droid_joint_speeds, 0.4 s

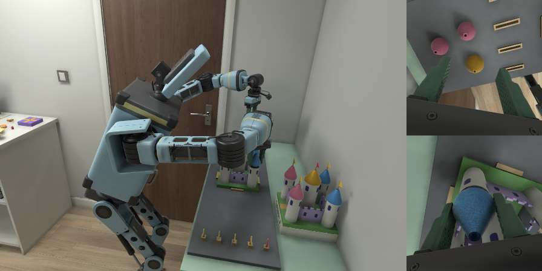R joints 122 19 -90 82 97 -94 -48, 541 -70 1017, -1 0 -100, -93 -36 1, 48. L joints 139 39 -102 75 -73 99 -3, 577 284 1114, 0 1 -100, -62 -78 0, 58. Torso joints 427. Base. Camera 258 -1063 1570, 4 92 -40, 100 -2 5

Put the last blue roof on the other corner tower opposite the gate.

[-0.04, 0.00, -0.01, 0.01, -0.03, 0.03, 0.01, 0.60, 0.00, 0.00, 0.00, 0.00, 0.00, 0.00, 0.00, 0.47, 0.000, 0.000, 0.000, 0.000]
